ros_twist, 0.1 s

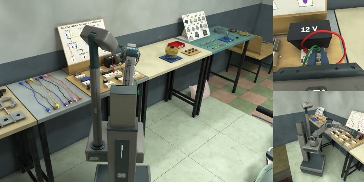R 778 92 900, 52 47 -71, 67 -74 0, 12. Base. Camera -1247 -33 1808, 86 -2 -50, 0 -100 4

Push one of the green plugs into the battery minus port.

twist: {linear: {x: 0.001, y: 0.002, z: -0.009}, angular: {x: -0.02, y: 0.03, z: 0.01}}
gripper: {position: 0.000}
cmd_vel: {linear: {x: 0.000, y: 0.000}, angular: {z: 0.00}}
